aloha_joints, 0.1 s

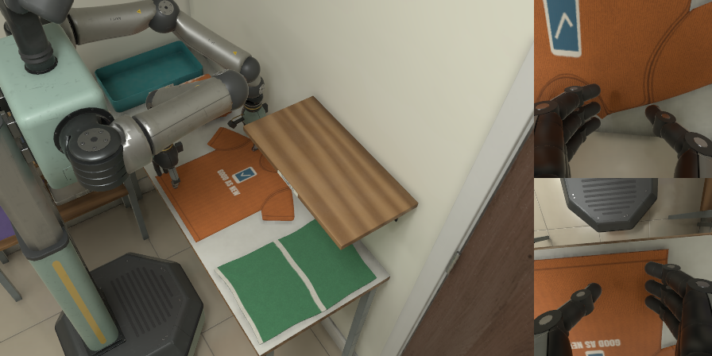R joints 88 -8 -126 111 -56 -15 116, 291 41 817, 0 1 -100, 1 100 1, 51, tips 0 -35 145, 23 34 146, 0 34 146, -23 34 146. L joints 86 1 -126 58 -55 15 63, 608 44 817, 0 -2 -100, -1 100 -2, 53, tips 0 36 145, 23 -35 146, 0 -35 146, -23 -34 147. Torso joints 798. Base. Camera -11 -1011 2130, 34 53 -78, 85 -53 1
[1.498, 0.023, -2.193, 1.014, -0.962, 0.255, 1.101, 0.42, 0.000, 0.036, 0.145, 0.023, -0.035, 0.146, 0.000, -0.035, 0.146, -0.023, -0.034, 0.147, 1.537, -0.136, -2.196, 1.941, -0.985, -0.256, 2.022, 0.40, 0.000, -0.035, 0.145, 0.023, 0.034, 0.146, 0.000, 0.034, 0.146, -0.023, 0.034, 0.146, 0.798, 0.000, 0.000, 0.000]

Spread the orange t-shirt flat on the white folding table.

[1.455, 0.007, -2.212, 0.963, -0.929, 0.253, 1.082, 0.42, 0.000, 0.036, 0.145, 0.023, -0.034, 0.146, 0.000, -0.034, 0.146, -0.023, -0.035, 0.147, 1.465, -0.127, -2.206, 1.897, -0.990, -0.306, 1.979, 0.42, 0.000, -0.036, 0.145, 0.023, 0.034, 0.146, 0.000, 0.034, 0.146, -0.023, 0.034, 0.146, 0.798, 0.000, 0.000, 0.000]
